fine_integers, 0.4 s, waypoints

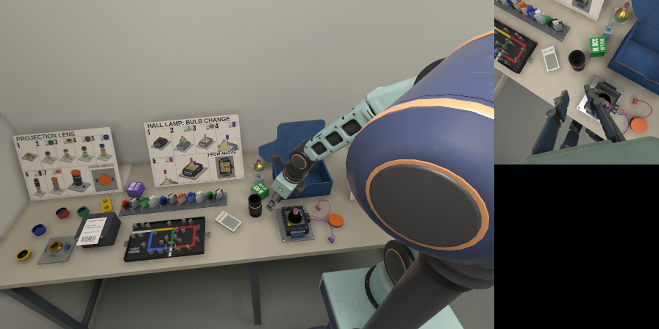R 380 241 172, 24 24 -94, 71 -71 0, 38. Base. Camera -199 353 896, 73 -3 -68, -9 -99 -5
37986,24105,17226,-27466,-11354,-4819,3805,0,0,0

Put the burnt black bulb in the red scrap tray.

37959,24129,17176,-27474,-11357,-4810,3805,-6,-4506,-1
